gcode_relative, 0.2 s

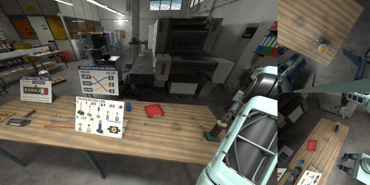R 496 -398 270, 0 0 -100, 68 -74 0, 138. Base. Camera 8 145 730, 82 9 -56, 11 -99 0

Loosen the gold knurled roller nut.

G91 G1 X-1.1 Y-2.3 Z-0.5 A0.2 B0.1 C-0.3 S138.0
